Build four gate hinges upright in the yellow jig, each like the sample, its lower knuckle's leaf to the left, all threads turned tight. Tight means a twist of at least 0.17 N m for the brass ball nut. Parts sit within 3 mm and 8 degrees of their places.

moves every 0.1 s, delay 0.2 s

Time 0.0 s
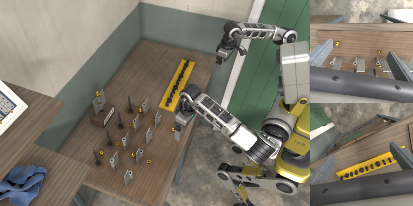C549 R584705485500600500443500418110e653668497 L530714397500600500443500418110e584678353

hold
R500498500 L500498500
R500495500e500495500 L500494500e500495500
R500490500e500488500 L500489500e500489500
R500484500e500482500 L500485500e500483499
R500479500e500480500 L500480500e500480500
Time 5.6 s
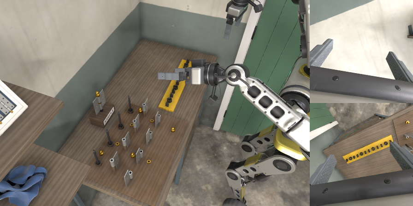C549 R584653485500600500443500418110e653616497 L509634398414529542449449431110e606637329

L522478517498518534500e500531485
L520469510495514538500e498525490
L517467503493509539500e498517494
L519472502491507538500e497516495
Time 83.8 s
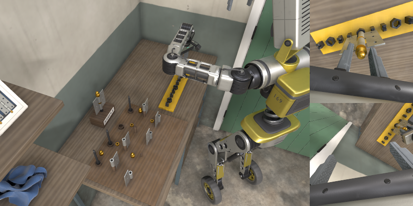C549 R603653539500600500408500460110e668616513 L541735533500600500429500429031e518680464

L500500500500445500500
L500500500500444500500
L500500500500444500500e500497501
L500500500500445500500
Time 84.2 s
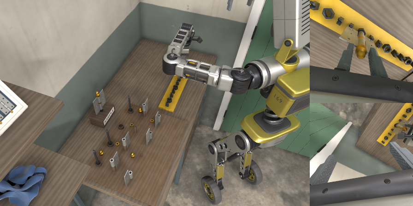C549 R603653539500600500408500460110e668616513 L541735532500600500504500400031e518681464

L500499500501445500500
L500500500500444500500
L500500500500444500500
L500500500500445500500
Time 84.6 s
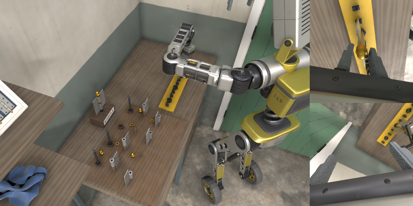C549 R603653539500600500408500460110e668616513 L541735532500600500576500435031e518681464

L500500500500445500500
L500500500500445500500
L500500500500444500500e500497501
L500500500500444500500
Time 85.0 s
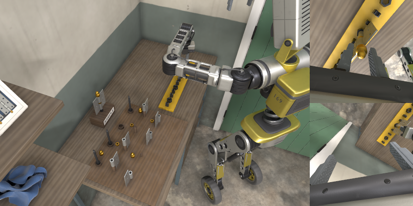C549 R603653539500600500408500460110e668616513 L541735532500600500599500513031e518681464

L500500500500445500500
L500500500500446500500
L500500500500463500500
L500500500500485500500
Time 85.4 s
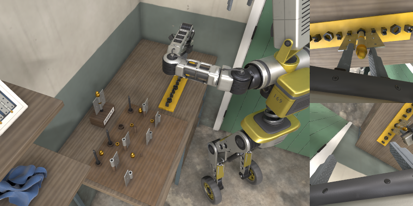C549 R604653539500600500408500460110e668616512 L541735533500600500558500582031e518681464

hold
hold
L500500500500500500469
hold
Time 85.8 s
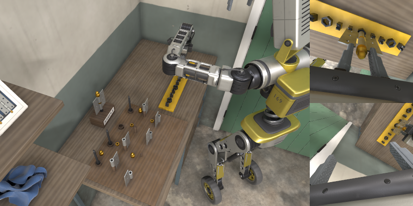C549 R603653539500600500408500460110e668616512 L541735533500600500528500596031e518681464

hold
hold
L500500500500509500500
L500500500500530500500
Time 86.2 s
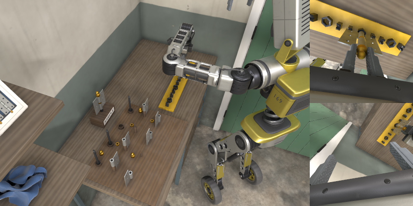C549 R603653539500600500408500460110e668616512 L541735533500600500528500596020e518681464

L500500500500548500500
L500500500500555500500
L500500500500555500500
L500500500500555500500e500496501
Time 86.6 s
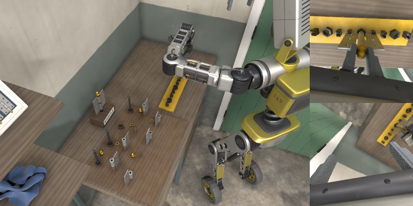C549 R603653539500600500408500460110e668616512 L541735533500600500563500578020e518681464

L500500500500556500500
L500500500500556500500
L500500500500555500500
L500500500500555500500
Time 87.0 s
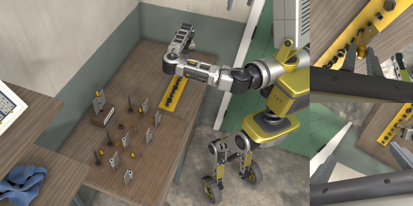C549 R603653539500600500408500460110e668616512 L541735533500600500600500506020e518681464

L500500499500556500500
L500500499500556500500
L500500500500556500500
L500500500500556500500e500496501
